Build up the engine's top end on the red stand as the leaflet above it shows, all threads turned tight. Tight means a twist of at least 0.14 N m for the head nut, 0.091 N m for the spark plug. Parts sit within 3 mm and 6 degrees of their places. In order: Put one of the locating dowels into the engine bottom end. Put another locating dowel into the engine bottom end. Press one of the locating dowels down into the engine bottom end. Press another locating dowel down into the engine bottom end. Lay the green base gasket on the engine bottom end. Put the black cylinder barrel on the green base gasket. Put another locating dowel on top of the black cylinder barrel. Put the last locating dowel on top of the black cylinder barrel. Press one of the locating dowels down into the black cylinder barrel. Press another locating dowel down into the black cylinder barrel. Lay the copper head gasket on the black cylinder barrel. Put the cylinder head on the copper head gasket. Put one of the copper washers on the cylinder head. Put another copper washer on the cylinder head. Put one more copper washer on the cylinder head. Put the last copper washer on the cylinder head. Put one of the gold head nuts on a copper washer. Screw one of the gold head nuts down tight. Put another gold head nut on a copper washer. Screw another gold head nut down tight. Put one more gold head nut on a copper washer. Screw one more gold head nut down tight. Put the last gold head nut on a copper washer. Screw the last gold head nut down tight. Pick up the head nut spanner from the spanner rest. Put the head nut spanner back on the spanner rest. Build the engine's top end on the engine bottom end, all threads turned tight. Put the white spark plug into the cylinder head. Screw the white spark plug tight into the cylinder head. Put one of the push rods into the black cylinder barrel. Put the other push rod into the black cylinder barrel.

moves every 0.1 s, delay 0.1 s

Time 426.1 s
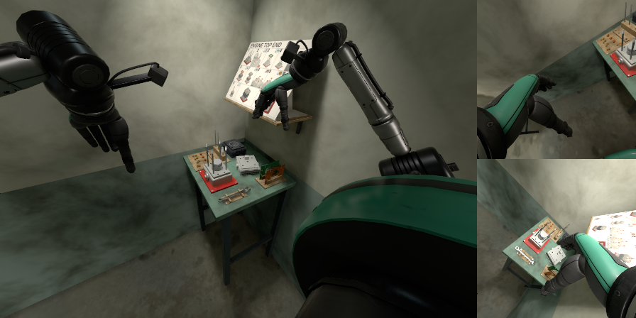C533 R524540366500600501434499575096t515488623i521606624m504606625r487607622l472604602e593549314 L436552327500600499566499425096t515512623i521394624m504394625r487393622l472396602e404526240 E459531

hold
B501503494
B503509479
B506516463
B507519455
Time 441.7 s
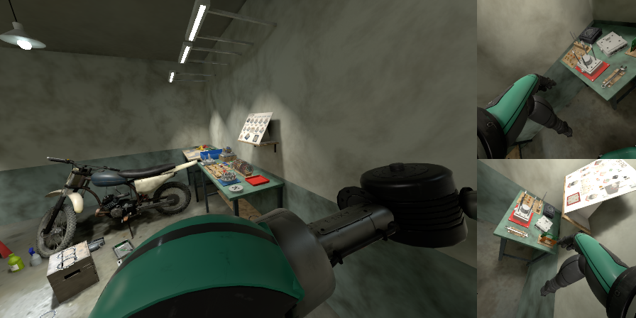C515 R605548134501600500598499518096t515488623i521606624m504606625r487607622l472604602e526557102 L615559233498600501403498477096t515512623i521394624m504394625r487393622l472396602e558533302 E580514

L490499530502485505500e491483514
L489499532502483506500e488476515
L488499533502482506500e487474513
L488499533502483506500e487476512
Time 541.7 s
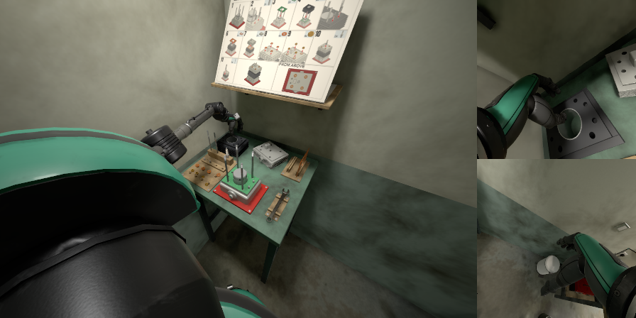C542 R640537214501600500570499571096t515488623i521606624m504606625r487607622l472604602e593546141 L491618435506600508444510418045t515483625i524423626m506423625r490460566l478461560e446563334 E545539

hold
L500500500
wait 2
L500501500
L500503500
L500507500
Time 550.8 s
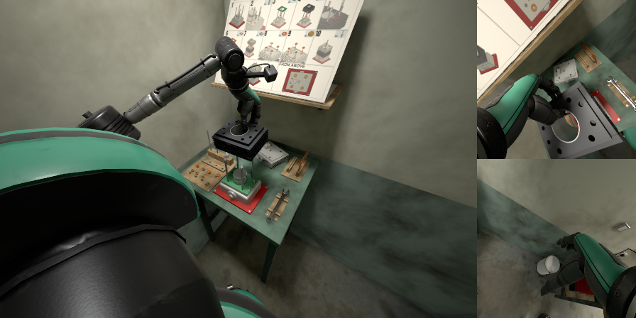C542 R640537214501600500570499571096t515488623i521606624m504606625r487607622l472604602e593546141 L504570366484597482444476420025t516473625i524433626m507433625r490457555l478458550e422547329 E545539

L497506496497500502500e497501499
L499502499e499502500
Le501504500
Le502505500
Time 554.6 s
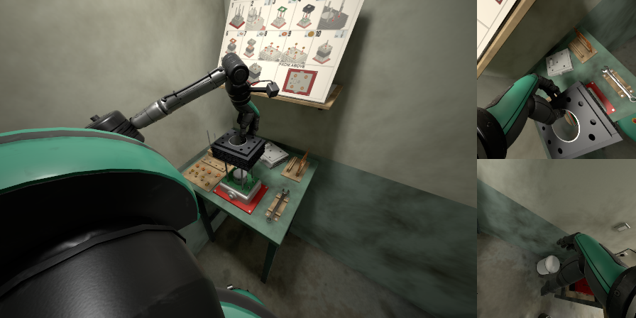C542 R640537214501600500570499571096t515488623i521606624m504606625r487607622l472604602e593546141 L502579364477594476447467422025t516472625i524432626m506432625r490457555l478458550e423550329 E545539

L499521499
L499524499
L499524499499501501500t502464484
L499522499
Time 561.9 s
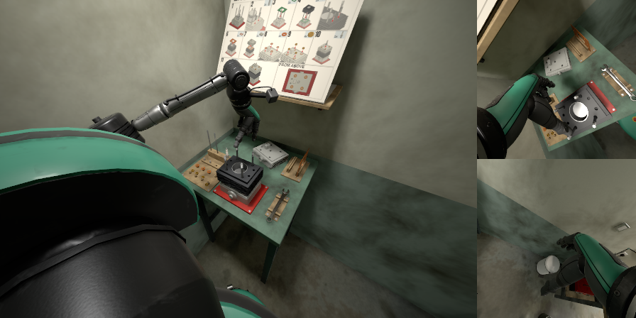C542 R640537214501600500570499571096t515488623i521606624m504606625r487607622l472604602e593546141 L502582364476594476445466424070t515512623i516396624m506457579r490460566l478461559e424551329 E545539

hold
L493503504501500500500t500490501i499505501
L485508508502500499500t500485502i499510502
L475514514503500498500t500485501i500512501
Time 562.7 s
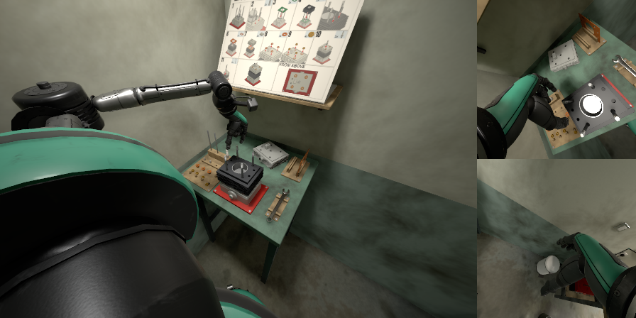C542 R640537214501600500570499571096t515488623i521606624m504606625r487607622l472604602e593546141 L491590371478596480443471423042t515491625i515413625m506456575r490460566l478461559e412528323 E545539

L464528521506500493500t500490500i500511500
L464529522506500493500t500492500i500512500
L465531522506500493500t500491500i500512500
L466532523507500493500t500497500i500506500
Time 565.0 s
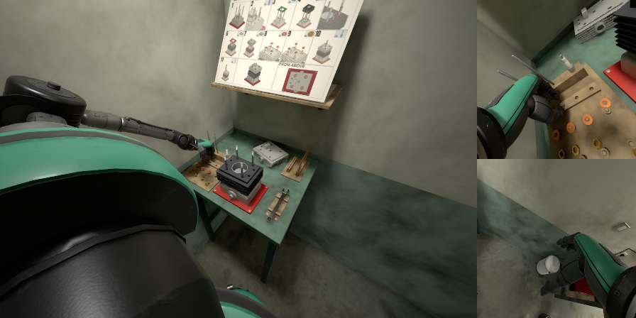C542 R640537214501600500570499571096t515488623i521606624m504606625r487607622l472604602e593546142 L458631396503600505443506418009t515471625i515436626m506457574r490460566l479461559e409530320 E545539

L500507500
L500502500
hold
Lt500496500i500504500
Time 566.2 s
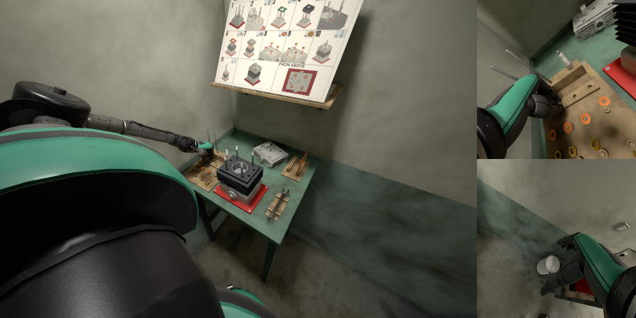C542 R640537214501600500570499571096t515488623i521606624m504606625r487607622l472604602e593546142 L458633396504600505443507418000t515463625i516444626m506457574r490460566l479461559e409532320 E545539

L500498500t501491497i502509497m500500497r500500497l501500497
L500496500m500500497r500500497
L500492500m500500497r500500497l501499498
L500489500m500500497r500500497l500500498
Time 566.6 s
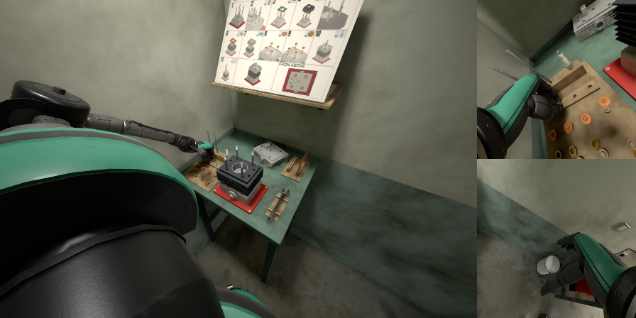C542 R640537214501600500570499571096t515488623i521606624m504606625r487607622l472604602e593546141 L458633396504600505443507418000t515463624i517445626m506456570r490460562l479461556e409531320 E545539

L500486500
L500485500m500500497r500499498l500500498
L500487500t501494499i500506499
L501491500m500500499r500498500l500499500
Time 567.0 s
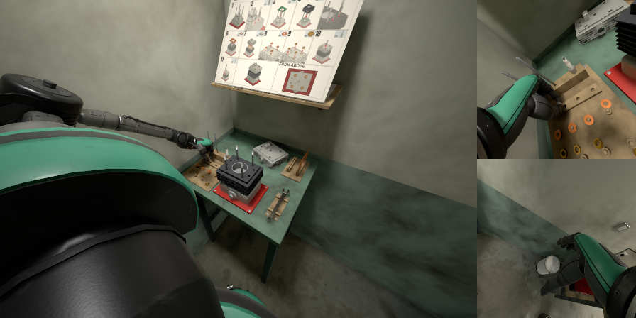C542 R640537214501600500570499571096t515488623i521606624m504606625r487607622l472604602e593546141 L457628396504600505443507418000t515463624i517445626m506456567r490460559l479460554e408528319 E545539

Lm500500501
L500498500m500500502r500500501
hold
hold
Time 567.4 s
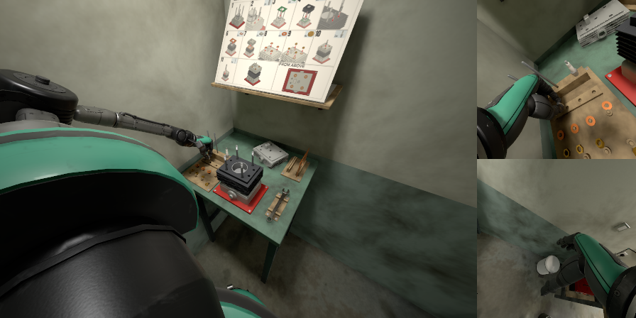C542 R640537214501600500570499571096t515488623i521606624m504606625r487607622l472604602e593546141 L458625396504600505443507418000t515463625i516444626m506456567r490458560l478459554e408526318 E545539

hold
L504495495501503500500
L509490489501506501500
L515481480501510502500
L519475474501514503500
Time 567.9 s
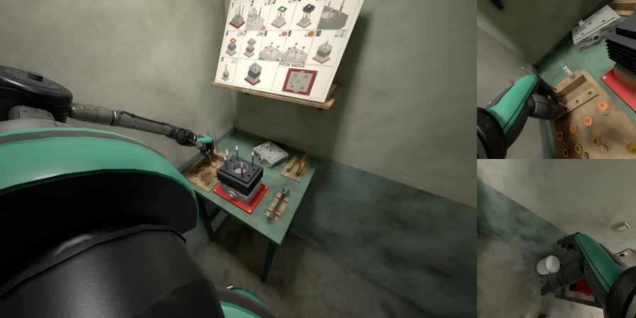C542 R640537214501600500570499571096t515488623i521606624m504606625r487607622l472604602e593546141 L460623393504600506438507422000t515463625i516444626m506456568r490459560l478459554e407525317 E545539

L522471470502517502500
L523471470501518502500
L521472472501518501500i501507497l500500501
L519473474501518501500t501492498i501508497
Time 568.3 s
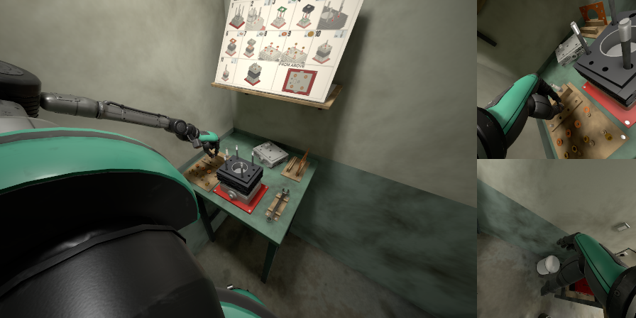C542 R640537214501600500570499571096t515488623i521606624m504606625r487607622l472604602e593546142 L468611382502600508421506438000t515463625i516444626m506456568r490459560l478459554e404518311 E545539

L517474476500517500500m500500499l500500499
L514475479500517500500t502490497i502508497m500500498r499499499
L512476482499517499500t502491497m500499498r499499498
L511476483499517499500i501508497m500499498l501500499
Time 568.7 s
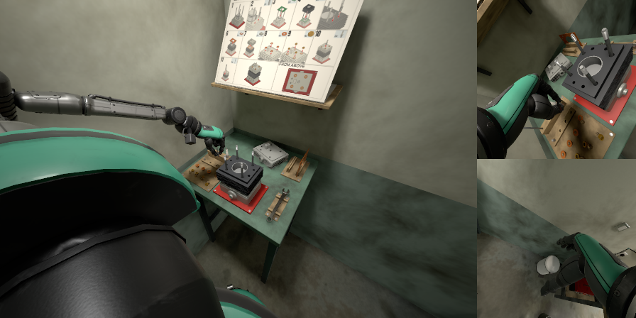C542 R640537214501600500570499571096t515488623i521606624m504606625r487607622l472604602e593546142 L475601372503600508409507459000t515463625i517445626m506456566r490458559l478459553e400517305 E545539

L510478485499518499500
L510479486499518498500
L511482487499518498500
L512484488499517499500
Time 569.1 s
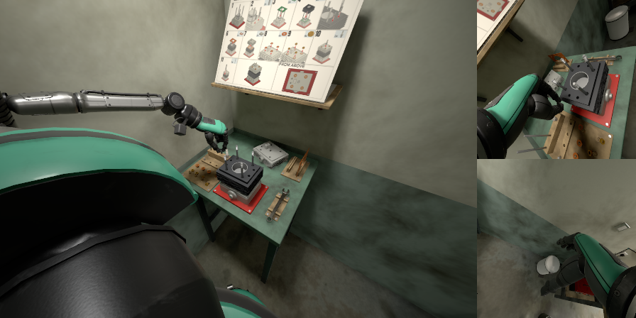C542 R640537214501600500570499571096t515488623i521606624m504606625r487607622l472604602e593546141 L479592366507600506402508483000t515463625i516445626m506455565r490458558l479459553e398520303 E545539

L514487490499517500500t501493498i501508498
L516489490499516500500t501495498i501506498m500501501
L519492491499516500500m500501502r500500501l500500501
L520494491499516500500t501494498i501506498
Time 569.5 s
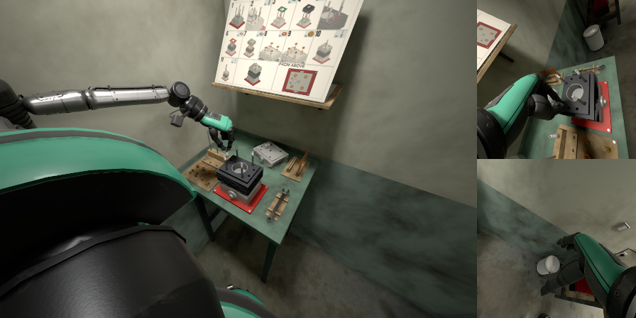C542 R640537214501600500570499571096t515488623i521606624m504606625r487607622l472604602e593546141 L485587361509600503401509507000t515463625i516445626m506456565r490458558l479459553e399523306 E545539

L521497491499516500500m500500502r500501502l500500502
L521500490499516500500
L520503489499516500500
L519505487499516500500
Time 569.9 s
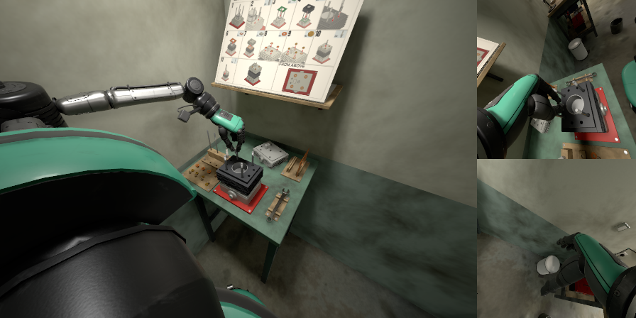C542 R640537214501600500570499571096t515488623i521606624m504606625r487607622l472604602e593546141 L494586358509600500405509530000t515463624i516445626m506456568r490459560l478459555e404528314 E545539

L517507485499516500500
L515509482499516500500
L513512480499517500500
L511514479499516500500
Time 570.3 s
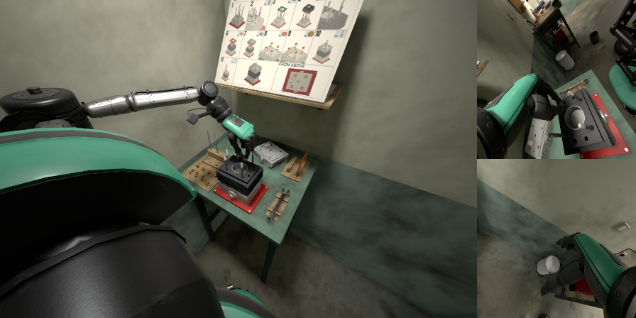C542 R640537214501600500570499571096t515488623i521606624m504606625r487607622l472604602e593546141 L500589351509600496414510550000t515463624i516445626m506456568r490459560l478459555e409533320 E545539

L508518482499513500500
L505520487499509500500
L502517493499505500500
L501512498
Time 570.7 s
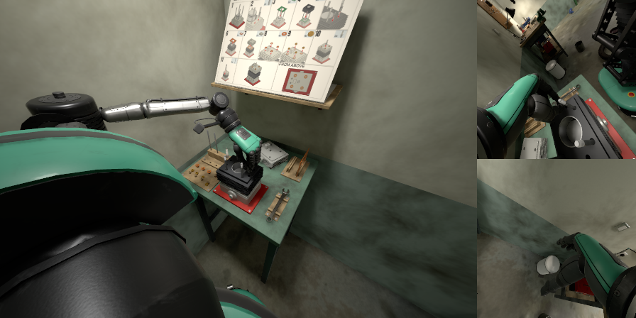C542 R640537214501600500570499571096t515488623i521606624m504606625r487607622l472604602e593546141 L503596344508599493424510564000t515463624i516445626m506456568r490459560l478459555e413536324 E545539

L500507500
hold
hold
hold
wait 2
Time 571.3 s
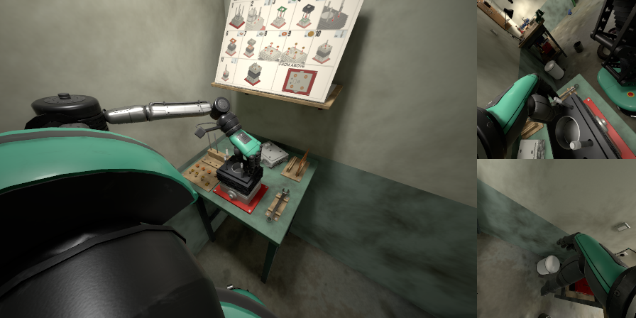C542 R640537214501600500570499571096t515488623i521606624m504606625r487607622l472604602e593546141 L503599344508599493424511565000t515463624i516445626m506456568r490459560l478459555e414537324 E545539

hold
L500500500501500501500
L501501500503500502500
L501502499503500502500
L501503499502500501500
L500504500501500501500
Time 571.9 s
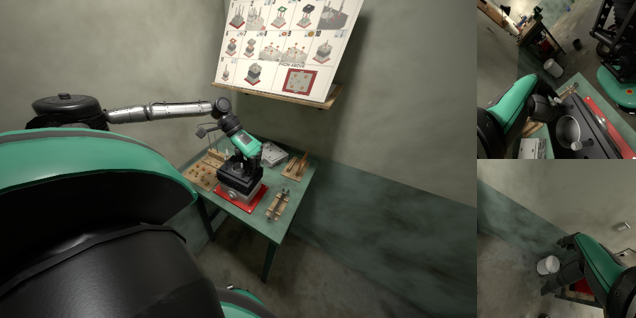C542 R640537214501600500570499571096t515488623i521606624m504606625r487607622l472604602e593546141 L504599344506600496424507565000t515463624i516445626m506456568r490459560l478459555e414537324 E545539

L500503500
L500502500
L499502500
hold
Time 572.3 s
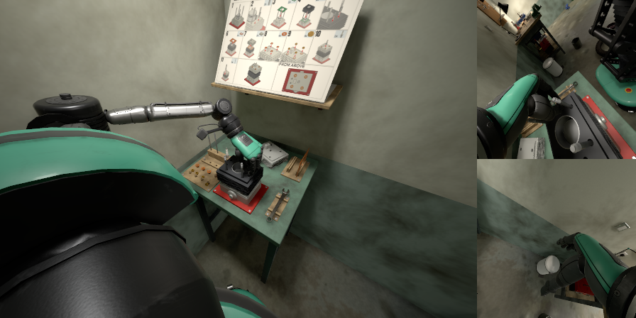C542 R640537214501600500570499571096t515488623i521606624m504606625r487607622l472604602e593546142 L504600344505600497424506565000t515463624i516445626m506456568r490459560l478459555e414538325 E545539

Li501507498
Lt501493498l501500499
Lt501492498i502508498m500500499r500499499
Lt501491498i502509497m500500498r500499498
Li501509497l500500498
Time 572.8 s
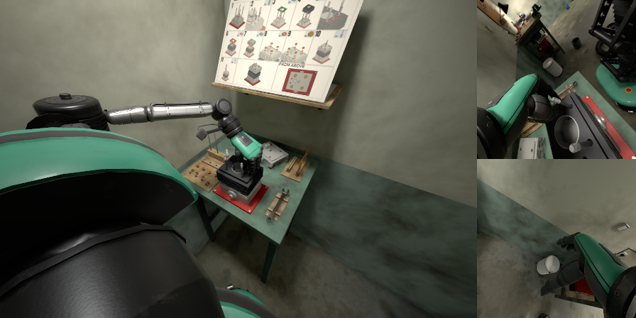C542 R640537214501600500570499571096t515488623i521606624m504606625r487607622l472604602e593546142 L504601344505600497424506565000t515463624i516445626m506456568r490459560l478459554e414538325 E545539

Lm500500498
L500501500r500499499
L500500500
L500499501
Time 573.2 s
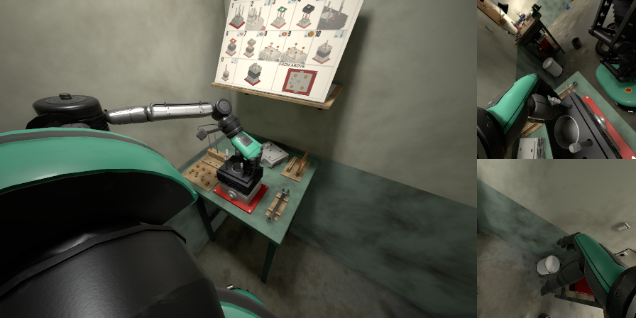C542 R640537214501600500570499571096t515488623i521606624m504606625r487607622l472604602e593546142 L504600344505600497424506565000t515463625i516445626m507456565r490458558l478459552e414538325 E545539

L500497501
L500495500t501494498i501506498
L500495500m500500501r500501501l501500501
L500496500m500500502l501500502
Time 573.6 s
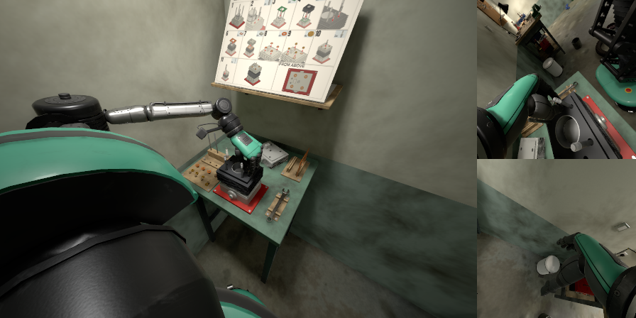C542 R640537214501600500570499571096t515488623i521606624m504606625r487607622l472604602e593546141 L503599344505600497424506565000t515463625i516445626m507456565r490457558l478459552e414537324 E545539

Lm500500502r500501502
hold
hold
hold
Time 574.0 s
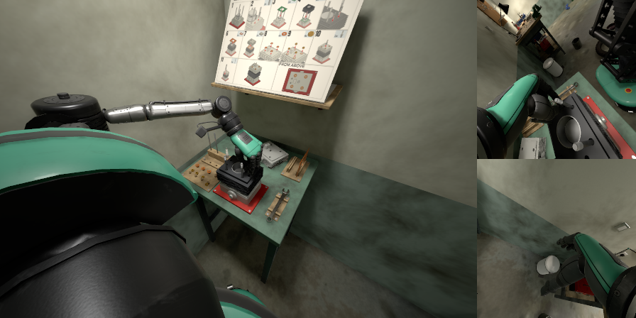C542 R640537214501600500570499571096t515488623i521606624m504606625r487607622l472604602e593546141 L504599344505600497424506565000t515463625i516445626m507456567r490458560l479460554e414537324 E545539

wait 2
L500501499
L500502499501500501500
L500503499501500502500
L500504500
L500504500
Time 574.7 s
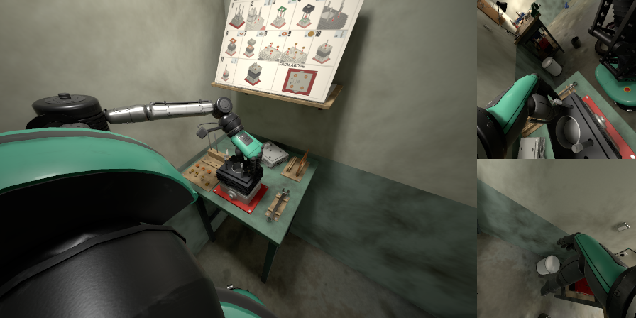C542 R640537214501600500570499571096t515488623i521606624m504606625r487607622l472604602e593546141 L504600344504600498424504565000t515463625i516445626m507456567r490458560l479460554e414537325 E545539

L500504500
hold
L500502500
L500502500
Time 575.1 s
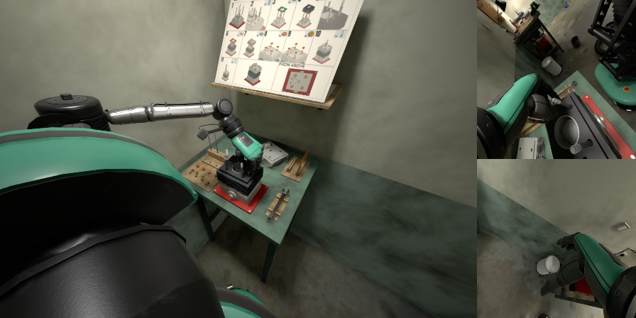C542 R640537214501600500570499571096t515488623i521606624m504606625r487607622l472604602e593546142 L504601344504600498424504565000t515463625i516445626m507456567r490458560l479460554e414538325 E545539

Lm500500501
Lt500493498i501507498
Lt500492498i501508498m500500499r500500499
Li501509497m500500498l500500499
